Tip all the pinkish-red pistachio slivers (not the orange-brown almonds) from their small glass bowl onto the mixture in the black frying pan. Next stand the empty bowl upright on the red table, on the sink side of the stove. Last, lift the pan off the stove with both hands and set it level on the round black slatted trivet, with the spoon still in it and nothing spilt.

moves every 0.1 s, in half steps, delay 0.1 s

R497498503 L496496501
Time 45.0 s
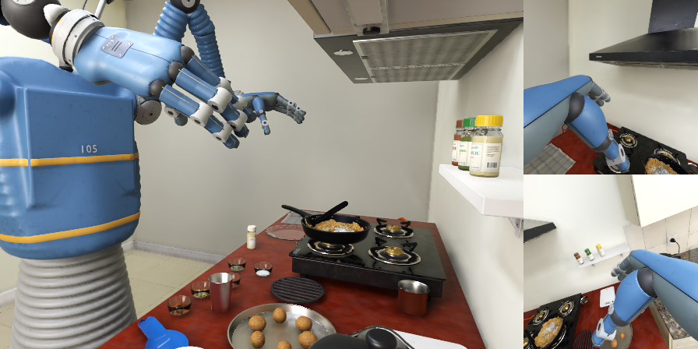C507 R474496410551563558574502433154t526483696i537667699m507668700r478668694e309422386 L524491609558568455419540457154t526517696i537333699m507332700r478331694e428384567

hold
Li502500500m501500500r500517502
Li503500500m502500500r500566490
R496498501 L498498501i504500500m503500500r502592454
Lm503500500r504576417
Lr504533429
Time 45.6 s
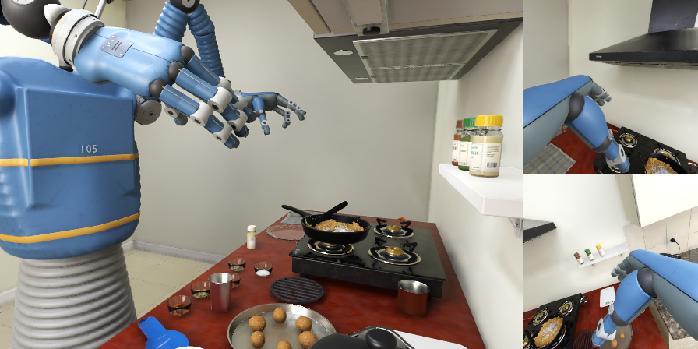C507 R474496410551563559574502433154t526483696i537667699m507668700r478668694e309423386 L524491609557568455419540457154t526517696i541333699m510332700r480430644e428384567

hold
Lr500500490
Lt500499500i500501501m500501500
L497502497t500491502i500513501m500509500
L496510489501502502500t500486502i500515501m500512500
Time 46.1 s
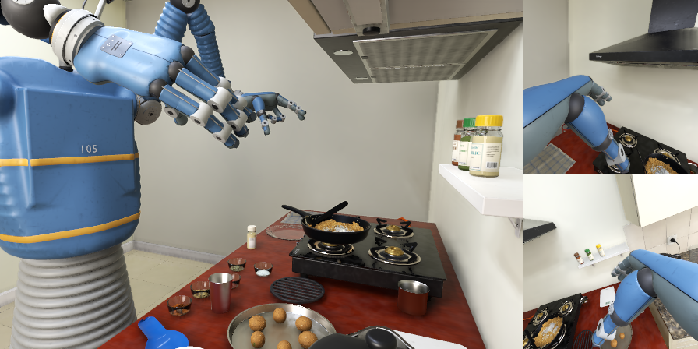C507 R474496410551563559574502433154t526483696i537667699m507668700r478668694e309423386 L524491609558568455419540457154t526517696i541334699m511333700r482436607e429384567

L498526469499506504500t500487501i500511500m500512500
L499546450500512506500i500510499m500512500
L498566429501514508500i500511500m500512500e541536470
L496582415501516510500t500500498i500511500m500512500e546546460
L493590406501518510500t500496498i500513500m500512500e547554451
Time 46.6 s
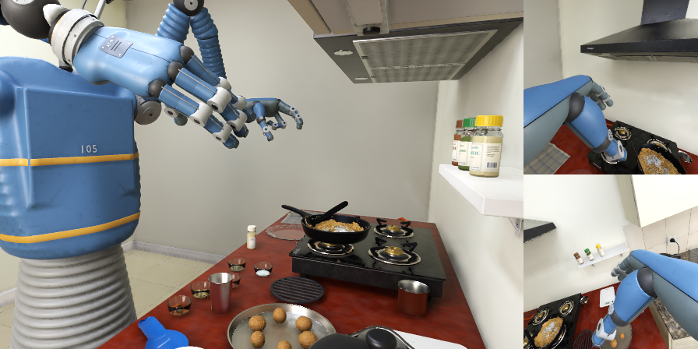C507 R474496410551563558574502433154t526483696i537667699m507668700r478668694e309422386 L524503597551571451414536464118t527502698i541359700m511356699r481436607e434389563

L490594402502518512500t500490500i500512500m500512500e545556450
L485592402500518513500t500488500i500505500m500511500e541558451
L483590402500518513500t500488500i501503500m500505500e537558450
L476590405500518513500t500489500m500503500e533558452
L468590407501518510500t500501500i500501500e528558451
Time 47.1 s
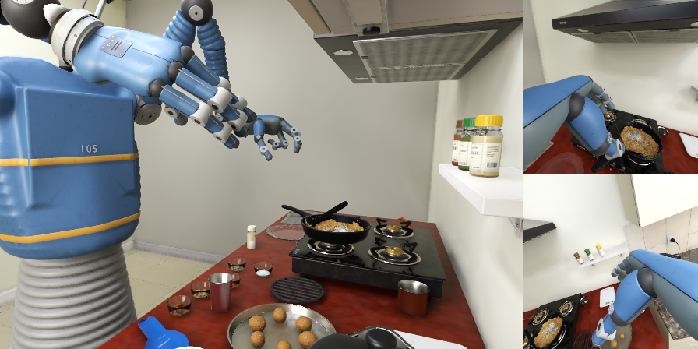C507 R474496410551563558574502433154t526483696i537667699m507668700r478668694e309422386 L521524575537575446407529476090t527485698i542370700m511370700r481436607e443401553

L456586409501518510500t500493500i499506500m500506499r500499497e523556448
L446584410501518510500t500496500i500501500m500501500r500499500e516556446
L440582410500518513500r500500501e512556446
L436582411500518513500t500498500e508556445
L434582412500518513500e506558446
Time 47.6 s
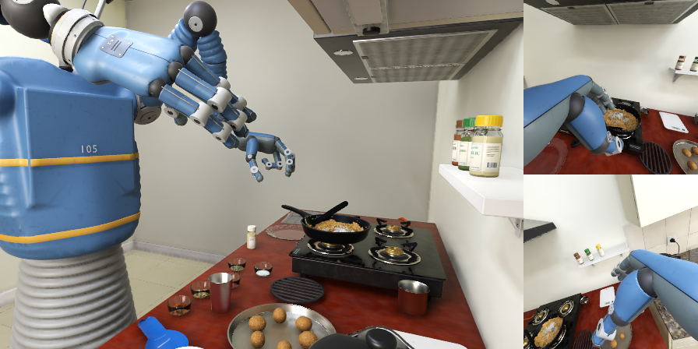C507 R474496410551563558574502433154t526483696i537667699m507668700r478668694e309422386 L509543555525578442403521488083t527481698i542372700m511372700r481435607e446413542

L434582414499516511500e503558444
L434582414499516511500e512544471
L436582411499518511500e518536486
L436582411500518513500
L436582413500518513500
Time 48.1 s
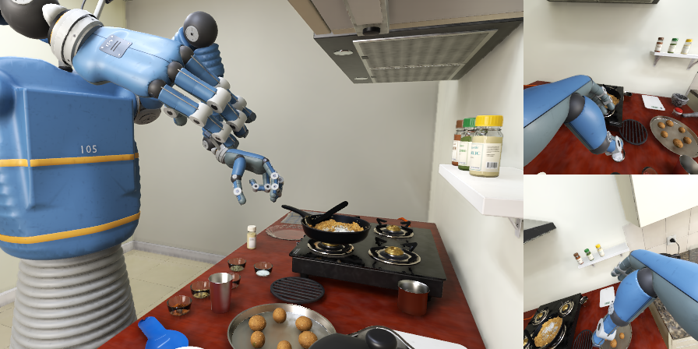C507 R474496410551563559574502433154t526483696i537667699m507668700r478668694e309422386 L495561536512580441401514499082t527480698i542371700m511371700r481435607e449423535

L438584413502518512500e519542488
L439584415502518512500e520546491
L448588422499516511500e522556484
L455598432499518511500e521576472
L470602447499516511500e523588474
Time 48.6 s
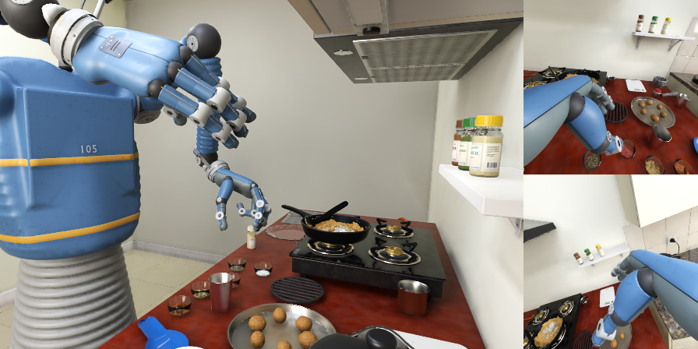C507 R474496410551563559574502433154t526483696i537667699m507668700r478668694e309422386 L482581517498580440401506512082t527480698i542371700m511371700r481435607e452435530

L483602459501516510500e525588481
L494584475501512508500e521574487
L498562486502508506500e518556496
L501536496e510532497
Le501514496
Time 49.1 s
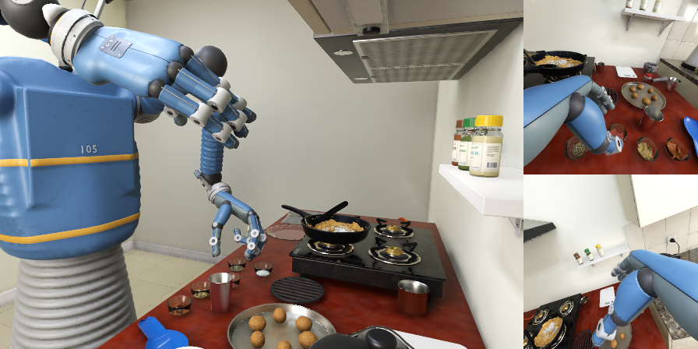C507 R474496410551563559574502433154t526483696i537667699m507668700r478668694e309422387 L479599511488580441402500520082t527480698i542371700m511371700r481435607e457450528

hold
hold
hold
hold
hold
hold
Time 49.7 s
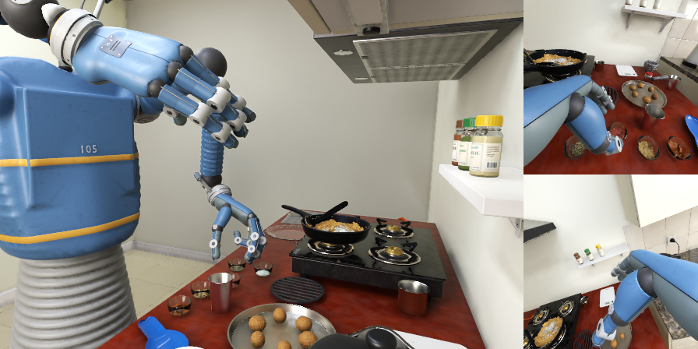C507 R474496410551563559574502433154t526483696i537667699m507668700r478668694e309422386 L479599510488580442402500520082t527480698i542371700m511371700r481435607e456450527

L500496506
hold
hold
L499496503
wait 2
L497506497
L495518491
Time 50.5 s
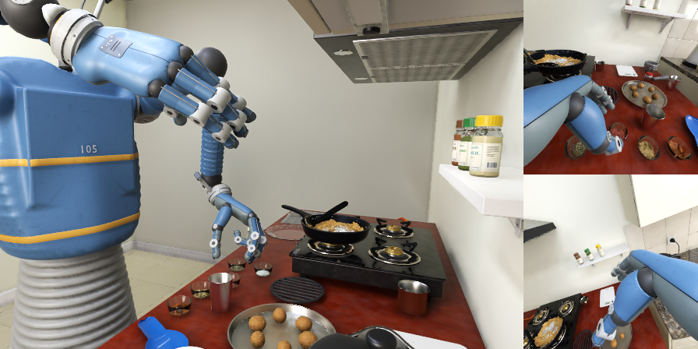C507 R474496410551563559574502433154t526483696i537667699m507668700r478668694e309422386 L479599511488580442402500520082t527480698i542371700m511371700r481435607e457450527

L489536480498502501500
L488550475
L487556473
L490552476t500497500i500502500m500502500
L493540483t500496500r500500499e495542485
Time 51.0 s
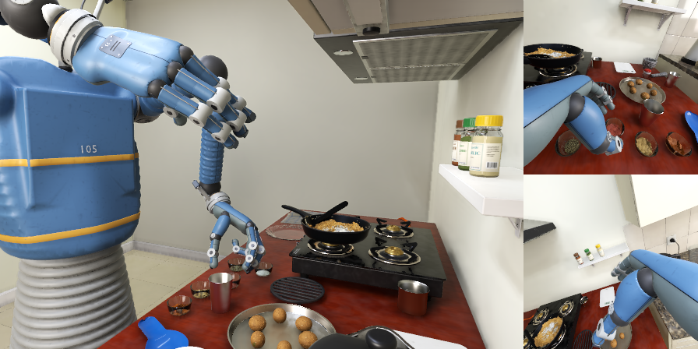C507 R474496410551563559574502433154t526483696i537667699m507668700r478668694e309422386 L477608506487580441402500521082t527479698i542371700m511371700r481435607e457460525

L496528493t500498500i500502500
L497514497t500496500i500502500m500502500
Lt499500500i500501500m500501500
Lr500500501
Lt500497500i500504500m500504500
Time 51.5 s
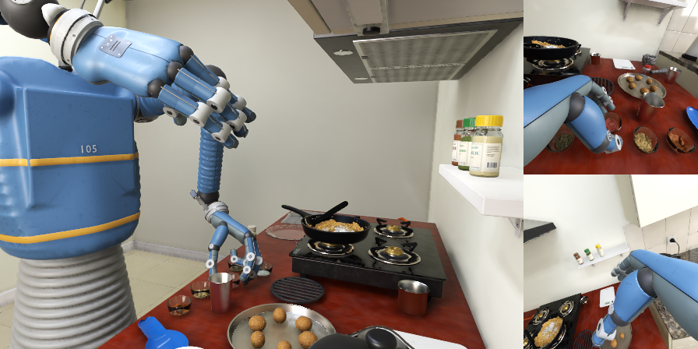C507 R474496410551563559574502433154t526483696i537667699m507668700r478668694e309422386 L476613504487580441402500521076t526476698i542374700m511374700r482435606e457464523

Lt500495500i500505500m500505500
Li500505500m500505500
Lt500496500i500505500m500505500
Lt500496500i500505500m500505500
Lt500496500i500505500m500505500
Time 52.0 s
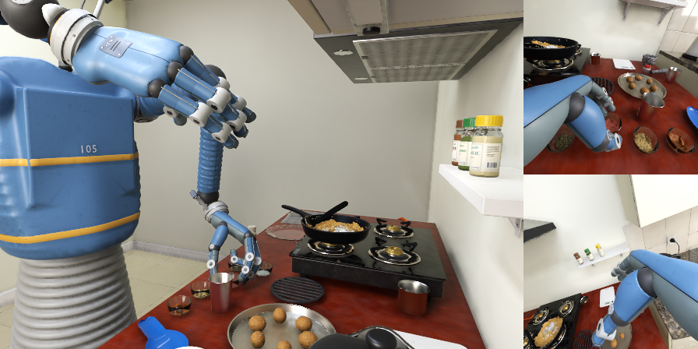C507 R474496410551563559574502433154t526483696i537667699m507668700r478668694e309422386 L476613504487580441402500521063t527470698i542381700m511381700r481435607e457464523

Lt500496500i500505500m501505500
Lt500500499i500505500m501500500
Li500505500m500499500
Lt500496500i500501500m500502500r500500499
Lt500490499i499502499m500505499r500500496
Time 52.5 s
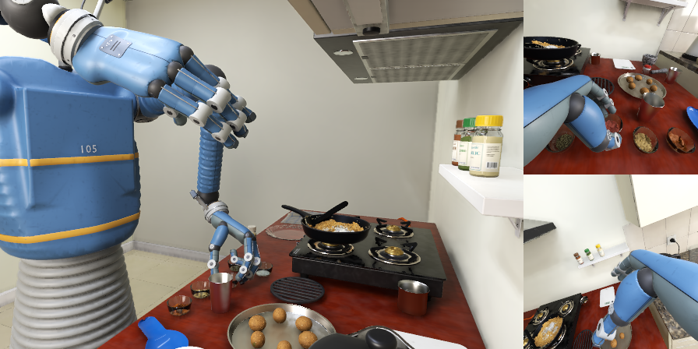C507 R474496410551563559574502433154t526483696i537667699m507668700r478668694e309422386 L476613504487580441402500521058t527470698i542388700m511384700r482435607e457464523

Lt501485498i499504499m500507498r500500495
Lt501486498i499505499r500500495
L499490503i499506499m500508498r500500495e507494510
L499480503r500500495e515478520
L501462504r500499496e521454531
